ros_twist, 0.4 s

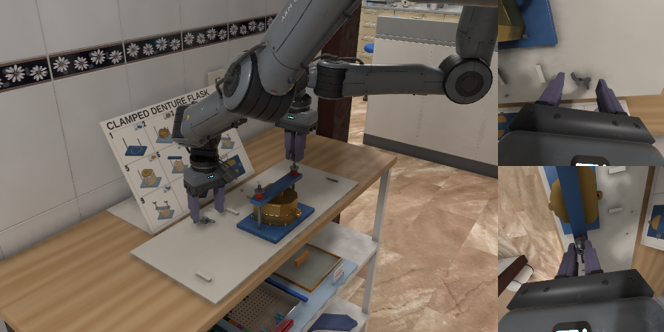R 376 -79 165, 0 0 -100, 100 1 0, 17. L 498 125 49, 1 0 -100, 26 97 0, 60. Base. Camera -168 791 633, 56 -70 -44, -78 -62 -1

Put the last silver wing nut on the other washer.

right_twist: {linear: {x: 0.000, y: 0.002, z: -0.004}, angular: {x: 0.00, y: 0.00, z: 0.00}}
right_gripper: {position: 0.000}
left_twist: {linear: {x: 0.001, y: 0.000, z: -0.013}, angular: {x: 0.00, y: 0.00, z: -0.02}}
left_gripper: {position: 0.060}
cmd_vel: {linear: {x: 0.000, y: 0.000}, angular: {z: 0.000}}
